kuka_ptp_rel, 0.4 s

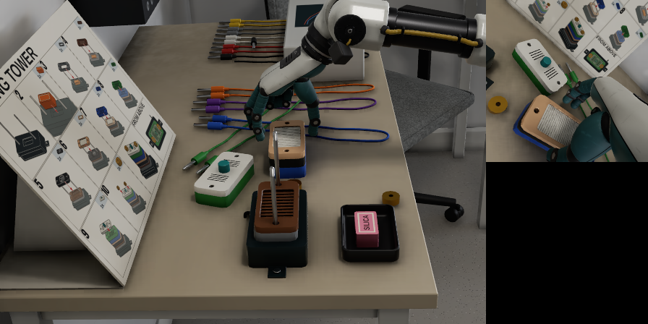R joints 24 34 74 31 -63 -4, 541 -501 911, -1 -5 -100, 100 -10 0, 70, tips 15 5 125, 24 89 126, 6 89 125, -10 40 66, -21 39 60. Torso joints 424. Base. Camera 599 524 1441, 1 -87 -50, -100 3 -8

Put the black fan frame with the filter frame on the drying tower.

PTP_REL {A1 -0.18, A2 -1.39, A3 -3.46, A4 -0.52, A5 3.37, A6 -1.60}
GRIP(70.0)
